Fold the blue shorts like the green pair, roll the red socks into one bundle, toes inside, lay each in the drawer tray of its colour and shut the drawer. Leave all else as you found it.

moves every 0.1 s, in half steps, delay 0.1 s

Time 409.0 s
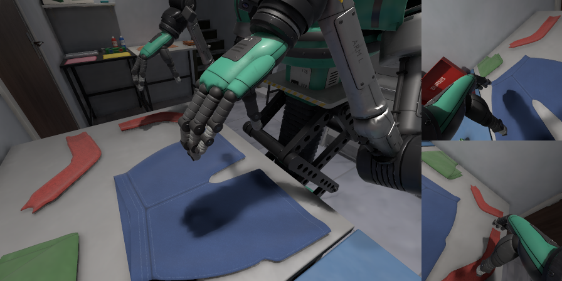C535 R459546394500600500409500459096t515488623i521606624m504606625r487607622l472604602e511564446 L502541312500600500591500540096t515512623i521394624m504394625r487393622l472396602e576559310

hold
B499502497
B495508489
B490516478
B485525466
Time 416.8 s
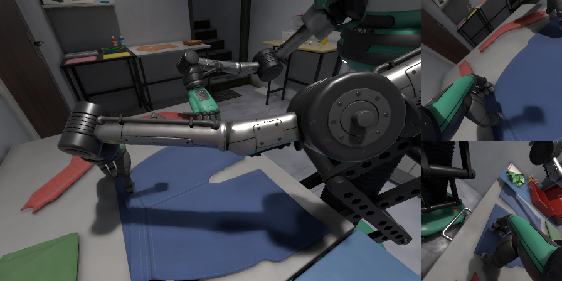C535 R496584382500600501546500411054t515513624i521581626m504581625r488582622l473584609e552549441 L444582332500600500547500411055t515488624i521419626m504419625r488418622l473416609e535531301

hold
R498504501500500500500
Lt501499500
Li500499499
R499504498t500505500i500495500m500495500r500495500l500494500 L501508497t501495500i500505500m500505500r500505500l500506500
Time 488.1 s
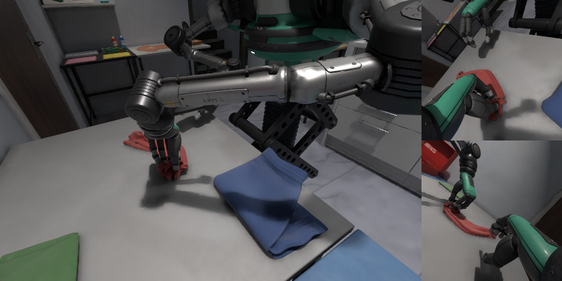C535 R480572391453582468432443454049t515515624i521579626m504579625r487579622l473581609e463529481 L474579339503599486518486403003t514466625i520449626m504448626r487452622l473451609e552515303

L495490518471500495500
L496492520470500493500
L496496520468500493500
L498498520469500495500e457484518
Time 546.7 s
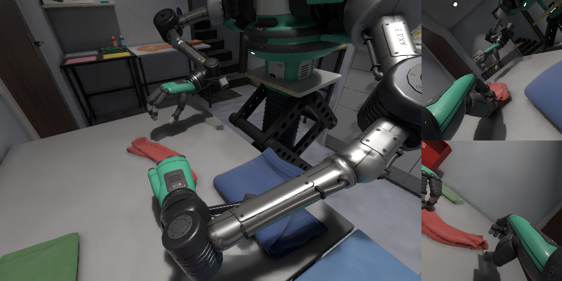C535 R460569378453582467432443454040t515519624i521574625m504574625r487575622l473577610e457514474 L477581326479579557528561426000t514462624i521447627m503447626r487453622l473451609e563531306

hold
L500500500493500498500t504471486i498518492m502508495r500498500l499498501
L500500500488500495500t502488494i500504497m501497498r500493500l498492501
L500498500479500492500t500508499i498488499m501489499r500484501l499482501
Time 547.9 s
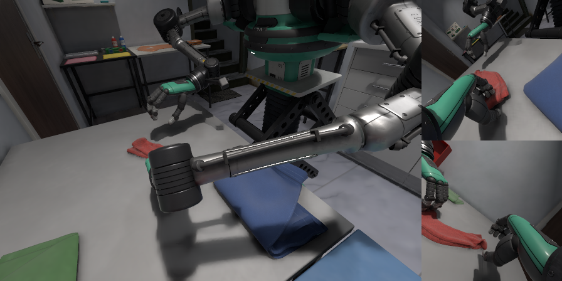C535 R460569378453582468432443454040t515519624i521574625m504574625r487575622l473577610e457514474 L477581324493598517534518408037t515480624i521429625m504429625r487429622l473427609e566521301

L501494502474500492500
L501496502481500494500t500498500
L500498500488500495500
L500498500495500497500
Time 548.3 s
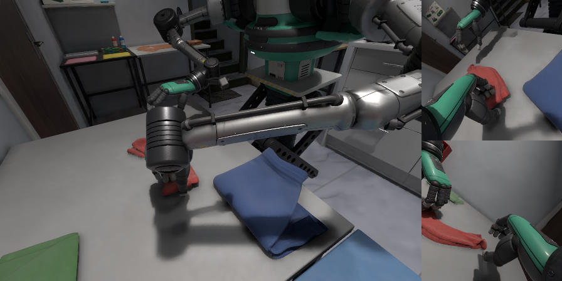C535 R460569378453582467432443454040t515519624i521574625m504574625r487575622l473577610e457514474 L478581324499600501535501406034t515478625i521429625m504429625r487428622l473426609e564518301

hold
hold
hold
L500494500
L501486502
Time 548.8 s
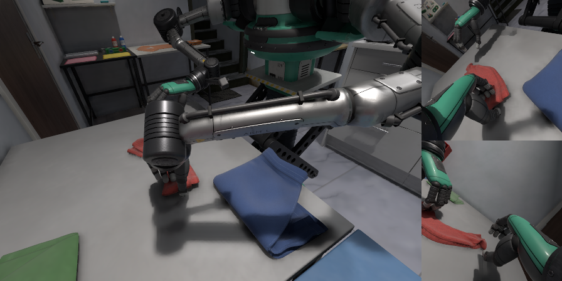C535 R460569378453582467432443454040t515519624i521574625m504574625r487575622l473577610e457514474 L478581324500600500535500406034t515477625i521429625m504429625r487428622l473426609e564518301

L499478503
L496474508502498499500
L494476513503496501500
L492480520505496503500
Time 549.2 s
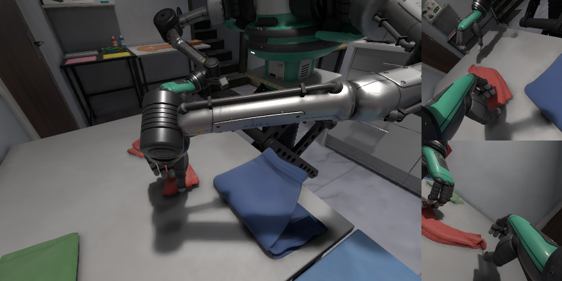C535 R460569378453582467432443454040t515519624i521574625m504574625r487575622l473577610e457514474 L477576325500600500536500407034t515477625i521429625m504429625r487428622l473426609e565517300

L492486520504496501500
L493492517
L495496510501498502500
hold
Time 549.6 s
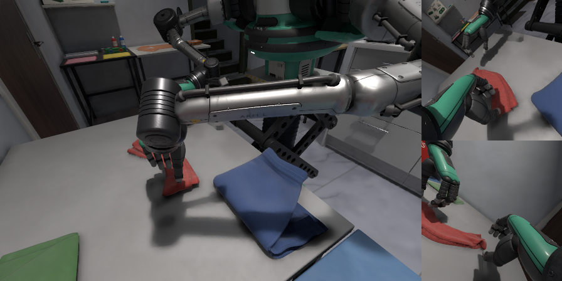C535 R460569378453582468432443454040t515519624i521574625m504574625r487575622l473577610e457514474 L476574328500600503538503408034t515477625i521429625m504429625r487428622l473426609e564517300

L501500502
hold
hold
L500500506
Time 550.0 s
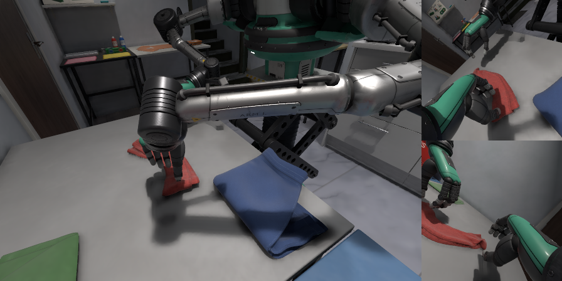C535 R460569378453582468432443454040t515519624i521574625m504574625r487575622l473577610e457514474 L475574329498600503538503408034t515477625i521429625m504429625r487428622l473426609e564517300

L501500515
L502502525499500498500
L501506529e496496499
L502508531497500499500
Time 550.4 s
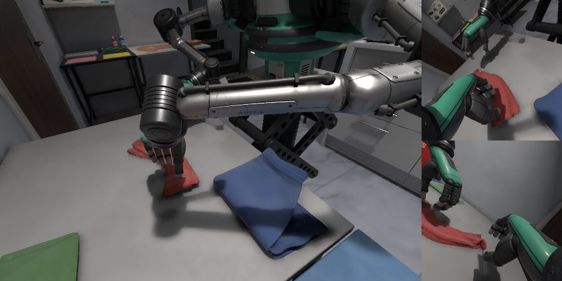C535 R460569378453582468432443454040t515519624i521574625m504574625r487575622l473577610e457514474 L476574332499600502538502408034t515477625i521429625m504429625r487428622l473426609e564517300

L500510525
L501514523
L500522519497500499500
L500526513
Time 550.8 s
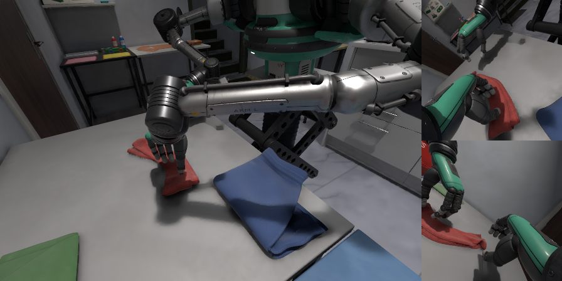C535 R460569378453582467432443454040t515519624i521574625m504574625r487575622l473577610e457514474 L476578337500600501538501408034t515477625i521429625m504429625r487428622l473426609e563518301

L500528506
L501524502
L500518500
hold
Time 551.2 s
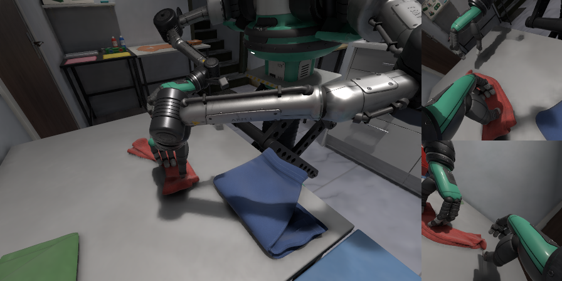C535 R460569378453582468432443454040t515519624i521574625m504574625r487575622l473577610e457514474 L476583338500600500538500408034t515477625i521429625m504429625r487428622l473426609e562519301

hold
Lm500501500
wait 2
Lt500497500i500504500m500503500r500504500l500504500
Lt500495500i500505500m500504500r500505500l500506500
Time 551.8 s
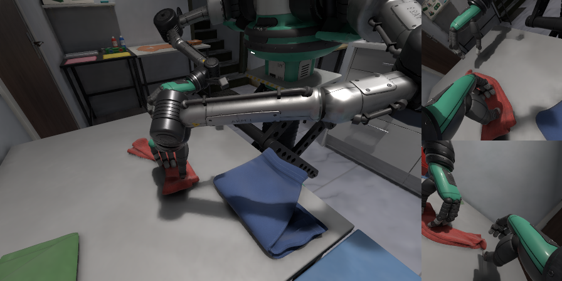C535 R460569378453582467432443454040t515519624i521574625m504574625r487575622l473577610e457514474 L476583338500600500538500408032t515476624i521430625m504430625r487429622l473427609e562520301

Li500505500m500504500r500505500
L502502499t500495500i500505500m500504500r500505500l500505500
Lt500495500i500505500m500504500r500505500l500505500
Li500506500m500504500r500506500l500505500
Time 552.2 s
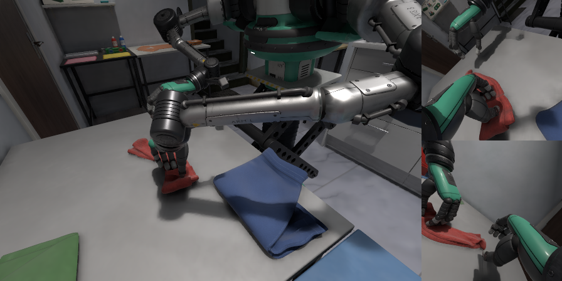C535 R460569378453582467432443454040t515519624i521574625m504574625r487575622l473577610e457514474 L476583338500600500538500408020t515471625i521436626m504435625r487436622l472435609e562520301

Lt500495500i500506500m500504500r500506500l500504500
Lt500495500i500506500m500504500r500506500l500504500
Lt500495500i500506500m500504501r500506500l500504500
Lt500494499i500507499m500504500r500506500l500504500
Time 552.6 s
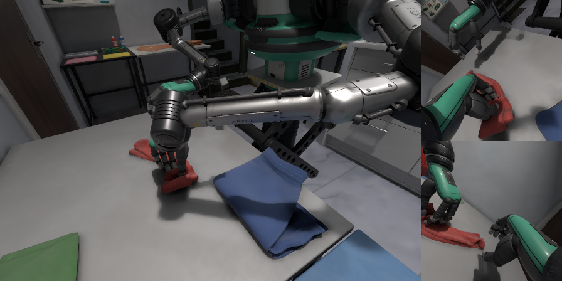C535 R460569378453582467432443454040t515519624i521574625m504574625r487575622l473577610e457514474 L476583338500600500538500408010t515466625i521443626m504440625r487444622l472440609e562520301

Lt500494499i500507499m500505500r500506500l500504500
Lt500494500i500507499m500505500r500506500l500504500
Lm500505500r500506499l500505500
Lt500498499i500502499m500505500l500505500
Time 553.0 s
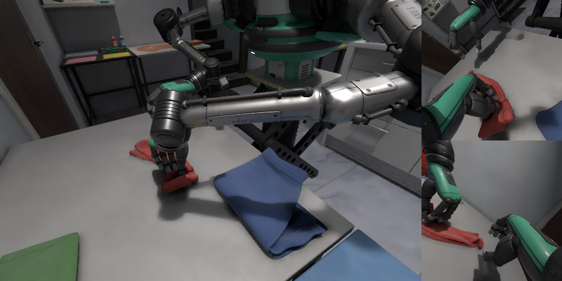C535 R460569378453582467432443454040t515519624i521574625m504574625r487575622l473577610e457514474 L476583338500600500538500408004t515464625i521446626m504445626r487450622l472445609e562520301

Lm500506500l500505500
Lm500506499l500504500
Lt500494499i499503499m500501499
Lt501481494i499510496m500503497
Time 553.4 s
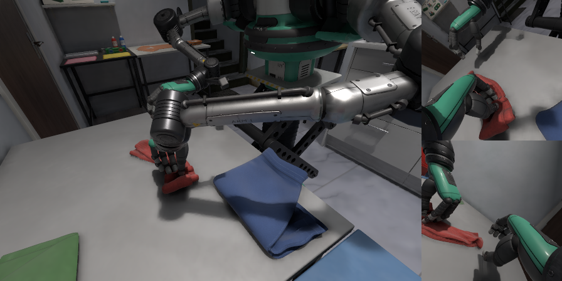C535 R460569378453582467432443454040t515519624i521574625m504574625r487575622l473577610e457514474 L476583338500600500538500408003t515465625i521446626m504449626r487453621l472451609e562520301

Lt503470488i498516494m500506496
Lt504465483i498519491m501509495
hold
Li499520491
L500500500
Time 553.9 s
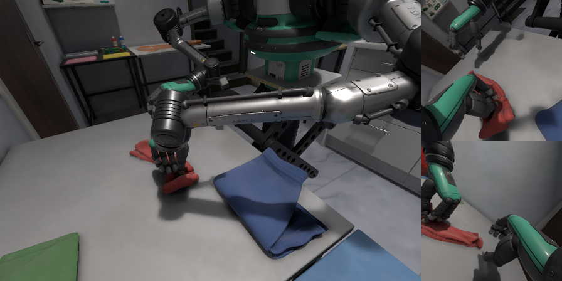C535 R460569378453582467432443454040t515519624i521574625m504574625r487575622l473577610e457514474 L476583338500600500539500408000t516462625i522446626m505448626r487453621l472451609e562520301

L502496499503500501500
L500490500505500503500
L499484498508500504500
L501480497509500503500
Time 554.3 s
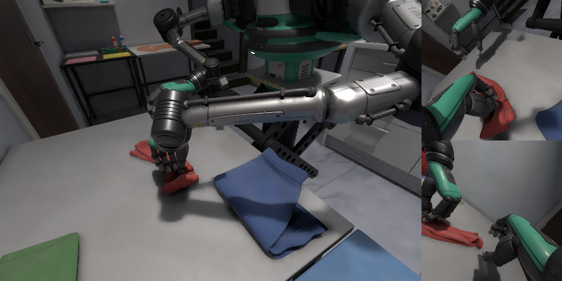C535 R460569378453582468432443454040t515519624i521574625m504574625r487575622l473577610e457514474 L475581338499600503538503408000t515462625i521446626m505448626r487453621l472451609e563519301

L501480497510500505500
L501480497510500505500
L502480499512500505500
L501480497512500505500
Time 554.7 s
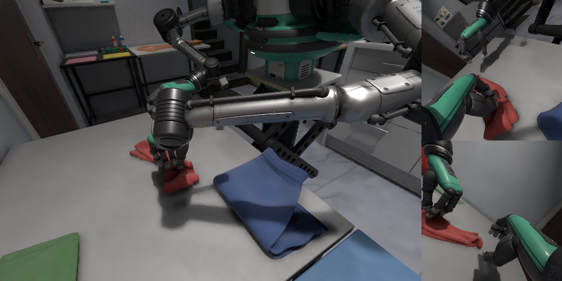C535 R460569378453582467432443454040t515519624i521574625m504574625r487575622l473577610e457514474 L476577338495599511538512408000t515461624i521446626m505448626r487453621l472451609e565519301

L501482497512500505500
L501482496512500505500
L501484497512500505500
L501484497512500505500
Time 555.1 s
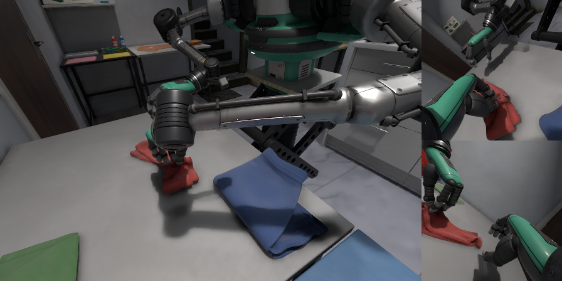C535 R460569378453582467432443454040t515519624i521574625m504574625r487575622l473577610e457514474 L476574338493598518538519409000t515461624i521446626m505448626r487453621l472451609e567519301

L501486497512500505500
L501488496509500503500
L501490497508500504500
L501490497507500502500
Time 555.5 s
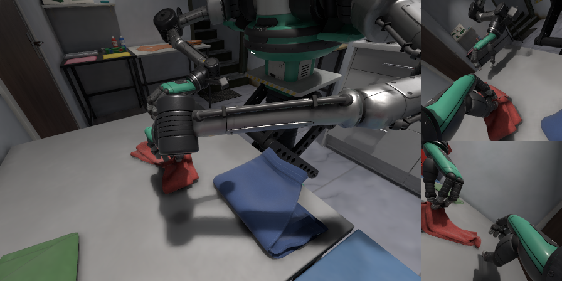C535 R460569378453582468432443454040t515519624i521574625m504574625r487575622l473577610e457514474 L476571337490596525537527411000t515461624i521446626m505448626r487453621l472451609e568520301

L502494499505500503500
hold
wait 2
L500500500502500499500
L500498500504500501500
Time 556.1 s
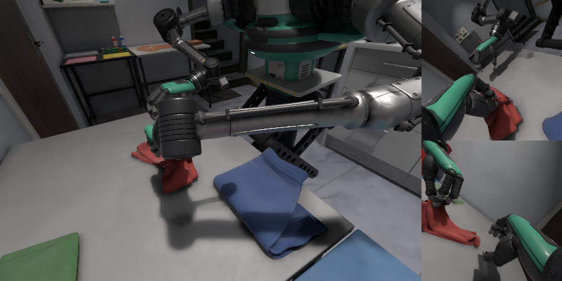C535 R460569378453582467432443454040t515519624i521574625m504574625r487575622l473577610e457514474 L476570337488595528537530412000t515461624i521446626m505448626r487453621l472451609e569520301

L502496499509500503500
L501494497515500506500
L501492497520500508500
L501492497522500510500e505506503
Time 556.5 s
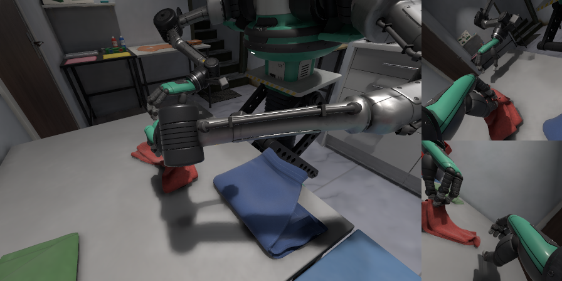C535 R460569378453582467432443454040t515519624i521574625m504574625r487575622l473577610e457514474 L476569337486593533536536414000t515461624i521445626m505448626r487453621l472451609e570521301

L501492497522500510500
L501492497522500510500
L502492499522500510500
L502492499522500510500
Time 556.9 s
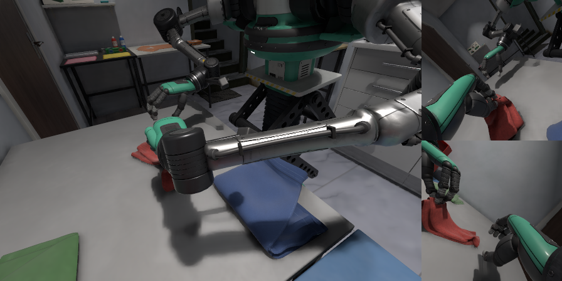C535 R460569378453582467432443454040t515519624i521574625m504574625r487575622l473577610e457514474 L476567337480586547533551421000t515461624i521445626m505448626r487453621l472451609e571523302

L502492499521500508500
L500496500519500506500
L500496500513500506500
L500498500507500502500
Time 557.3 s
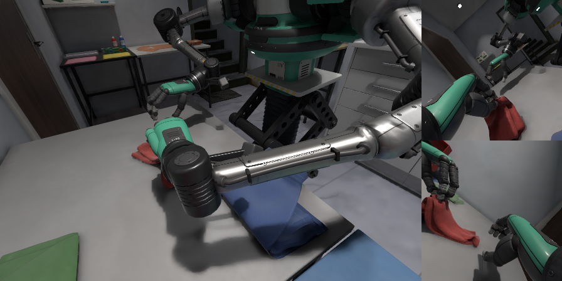C535 R460569378453582467432443454040t515519624i521574625m504574625r487575622l473577610e457514474 L476565337475576560529565430000t515460624i521445627m505448626r487453621l472451609e571527303

hold
hold
hold
hold
L501500497e503508503
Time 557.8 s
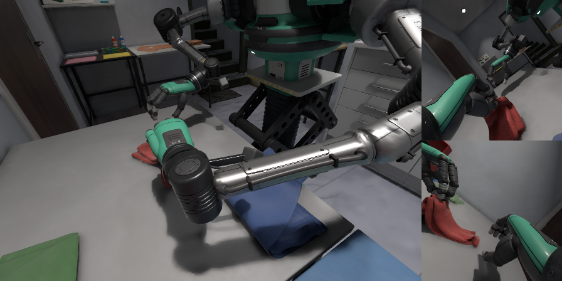C535 R460569378453582467432443454040t515519624i521574625m504574625r487575622l473577610e457514474 L476565337475575562529567431000t515460624i521445627m505448626r487453621l472451609e571527303

L504500494501500502500e504512505
L505504490e504512505
R500498500 L506502485e501508504
L506504485502500499500
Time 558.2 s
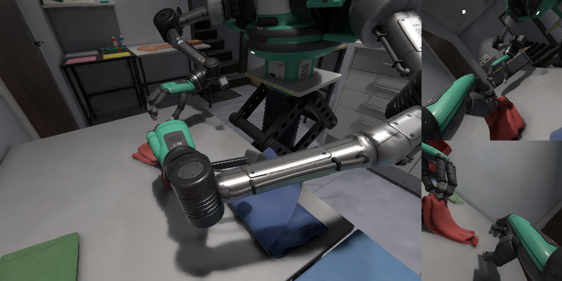C535 R460569378453582467432443454040t515519624i521574625m504574625r487575622l473577610e457514474 L476566336474574562528567431000t515460624i521445627m505448626r487453621l472451609e572529304

L506504485
L508506485503500501500
L508504485
L508504485e501510504
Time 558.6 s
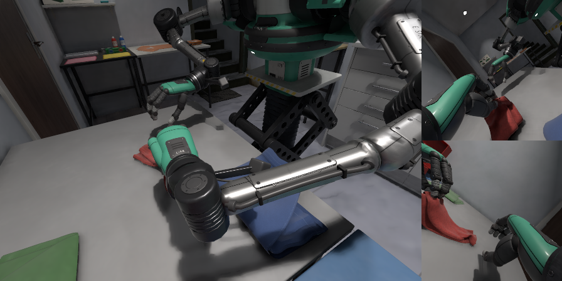C535 R460569378453582467432443454040t515519624i521574625m504574625r487575622l473577610e457514474 L478566333474573563528568432000t515460624i521445627m505448626r487453621l472451609e572530304

L506504485e500514506
L506504485502500499500
L506502485
L506502487
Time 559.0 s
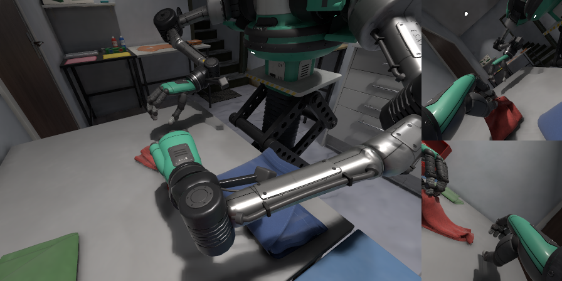C535 R460569378453582467432443454040t515519624i521574625m504574625r487575622l473577610e457514474 L479567330474573564528569433000t515460624i521445627m505448626r487453621l472451609e572532305

L504502492
hold
L500500500
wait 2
L501500497
L503500495
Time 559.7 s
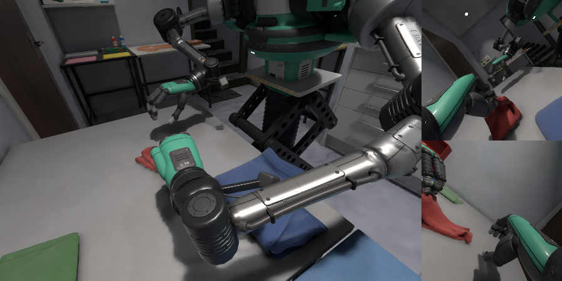C535 R460569378453582468432443454040t515519624i521574625m504574625r487575622l473577610e457514474 L479568328474573564528569433000t515460624i521445627m505448626r487453621l472451609e572532305

L504502492
L505502490
L506504485
L508506485
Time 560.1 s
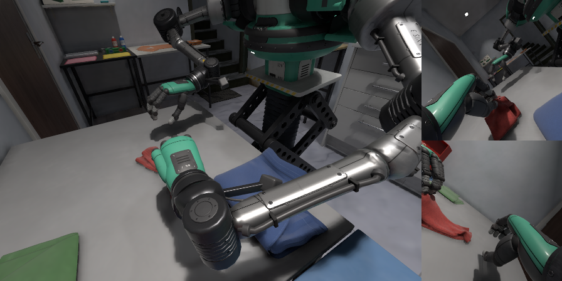C535 R460569378453582467432443454040t515519624i521574625m504574625r487575622l473577610e457514474 L480568327474573564528569433000t515460624i521445627m505448626r487453621l472451609e572532305

L508508485
L508508485
L506508485
L506508485
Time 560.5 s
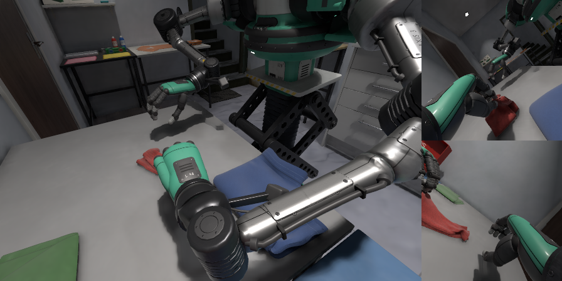C535 R460569378453582468432443454040t515519624i521574625m504574625r487575622l473577610e457514474 L482570323474573564528569433000t515460624i521445627m505448626r487453621l472451609e572532306

L506508487
L506508487497500499500
L506510487
L506512487497500499500
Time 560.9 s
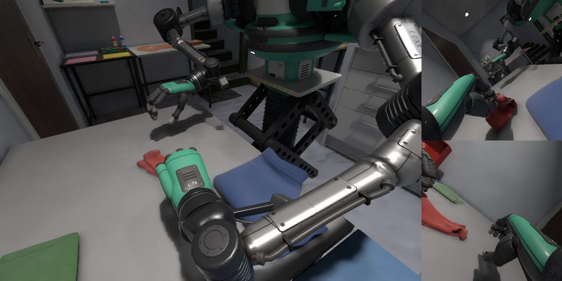C535 R460569378453582467432443454040t515519624i521574625m504574625r487575622l473577610e457514474 L483571321474573563528568433000t515460624i521445627m505448626r487453621l472451609e571532306

L505512488497500499500
L505512488
L505512490496502499500
L505514490
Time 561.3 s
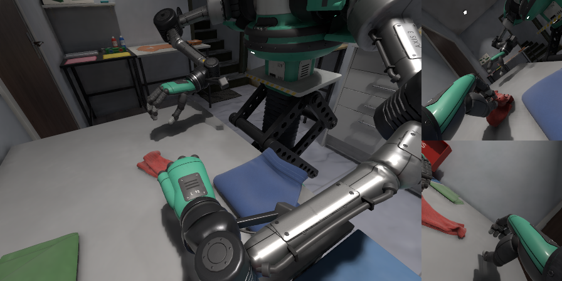C535 R460569378453582468432443454040t515519624i521574625m504574625r487575622l473577610e457514474 L484574318474574562529567432000t515460624i521445627m505448626r487453621l472451609e570533306

L505512490495500497500
L505512490495498497500
L505512490495500497500
L503514491495500497500
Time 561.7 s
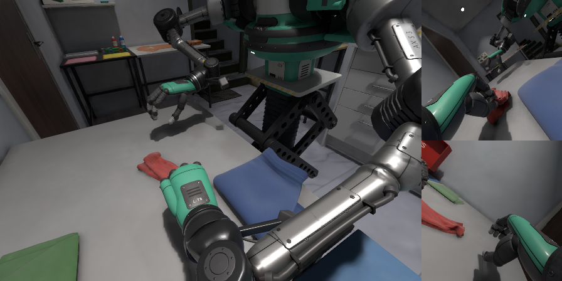C535 R460569378453582467432443454040t515519624i521574625m504574625r487575622l473577610e457514474 L485577316475577559529564429000t515460624i521445627m505448626r487453621l472451609e570533306

L502512493495500497500
L504512492496500499500
L503508495
L503506495497500499500
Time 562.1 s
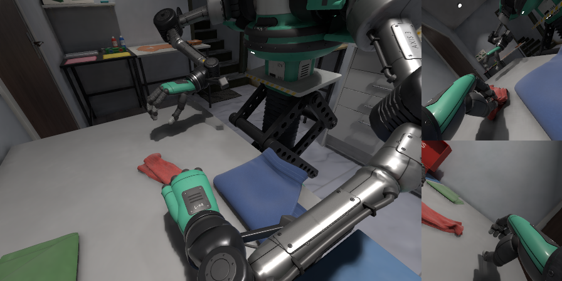C535 R460569378453582467432443454040t515519624i521574625m504574625r487575622l473577610e457514474 L485580314476579557530562427000t515460624i521445627m505448626r487453621l472451609e569533306

hold
hold
hold
hold
R498500494
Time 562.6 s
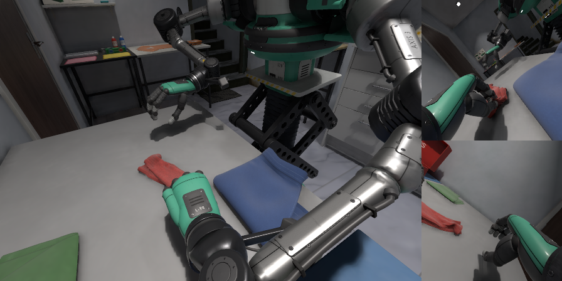C535 R460569378453582467432443454040t515519624i521574625m504574625r487575622l473577610e457514474 L486580314477579556530561427000t515460624i521445627m505448626r487453621l472451609e569533306

R498500486
R496500476
R494500468
R491500461e501500464
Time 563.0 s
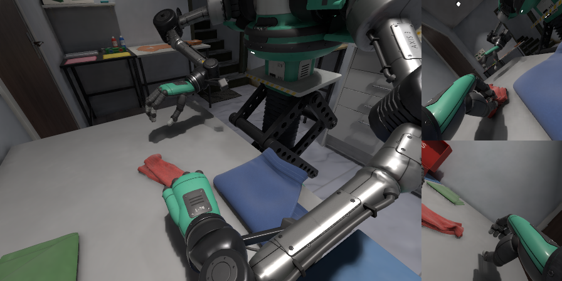C535 R459569374453582468432443454040t515519624i521574625m504574625r487575622l473577610e457515470 L486580314477579556530561427000t515460624i521445627m505448626r487453621l472451609e569533306

R491500454e502500460
R493500452500500500500e503502457
R493504454500502500500
R491504454
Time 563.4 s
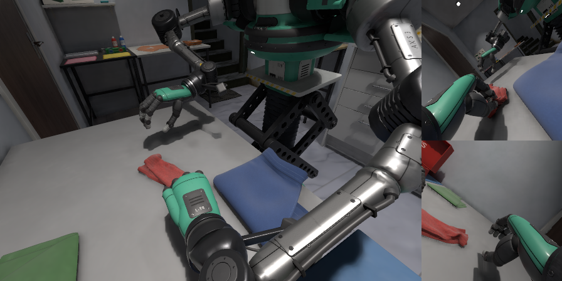C535 R458569365453582468432443454040t515519624i521574625m504574625r487575622l473577610e457515462 L486580314477579556530561427000t515460624i521445627m505448626r487453621l472451609e569533306

R492502456
R494502456
R496504455500500500500
R495508451500502500500e511504456
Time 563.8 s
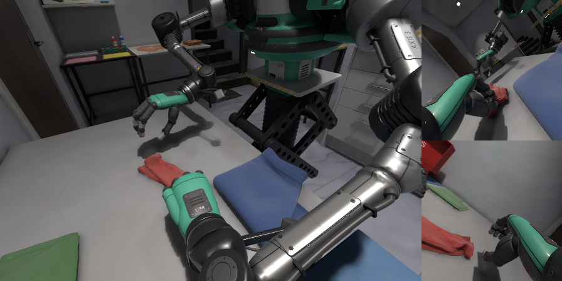C535 R456570355452582468432443455040t515519624i521574625m504574625r487575622l473577610e459517455 L486580314477579556530561427000t515460624i521445627m505448626r487453621l472451609e569533306

R496510449
R496512449500502500500
R497516453
R497520465
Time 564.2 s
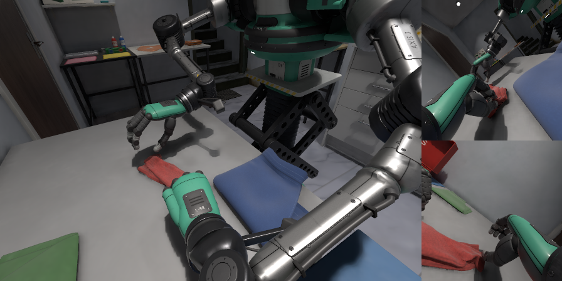C535 R455572346452582469431443456040t515519624i521574625m504574625r487575622l473577610e461519448 L486580314477579556530561427000t515460624i521445627m505448626r487453621l472451609e569533306

R500526479
R499530490e512512484
R499532496e509512489
R499528498e508512491
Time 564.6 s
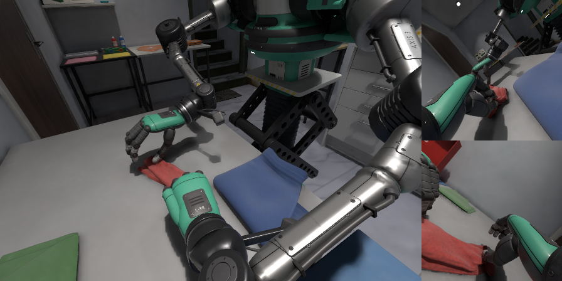C535 R455578342452582469431443456040t515519624i521574625m504574625r487575622l473577610e465522442 L486580314477579556530561427000t515460624i521445627m505448626r487453621l472451609e569533306

R502524499500500500500
hold
Rt500497501
R498506501t501495501
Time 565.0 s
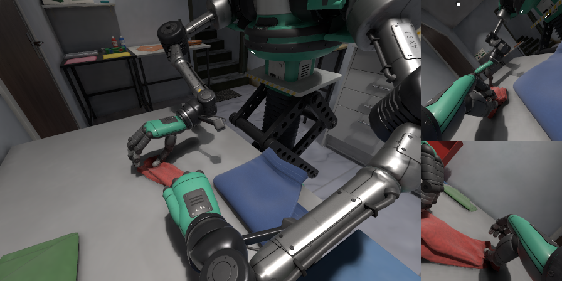C535 R455581342452582469431443456036t515524624i521574625m504574625r487575622l473577610e465523442 L486580314477579556530561427000t515460624i521445627m505448626r487453621l472451609e569533306

Rt501494501
Rt501493501
Rt501492501 L498500501
Rt501491501 L497498503496500499500
R496506501t501490501 L496494506491500497500
R497506503t501490501 L496490508485500494500e515480487
R496506506t501489501 L495488510483500493500e515476487
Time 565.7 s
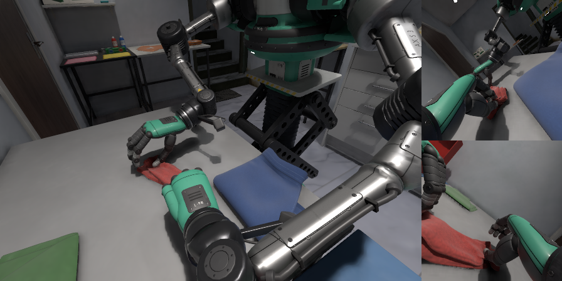C535 R455581342452582469431443456037t515522624i521574625m504574625r487575622l473577610e465523442 L485580315478582553531557424000t515460624i521445627m505448626r487453621l472451609e570532306

R496506506 L493486511480500492500
R494506506t500488501 L494486513479500492500
R494508508 L494488513478500490500
R493508511t498488501 L494492513478500490500
